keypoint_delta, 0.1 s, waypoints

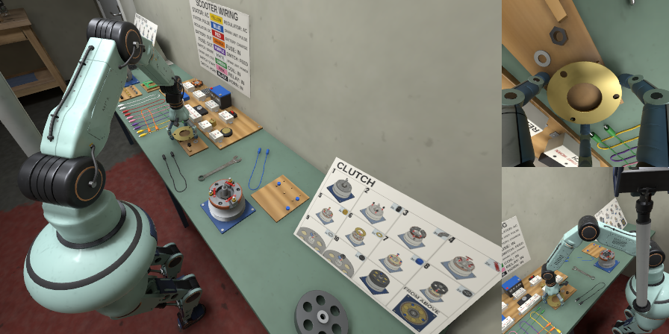R -339 714 908, 0 100 0, -91 0 42, 111, tips 0 -67 147, 54 31 147, -53 30 146. Base. Camera 736, -1 73 68, 100 2 0

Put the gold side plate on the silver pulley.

R500499500483500507517500493t500508500i492495500m509495500 B500500500
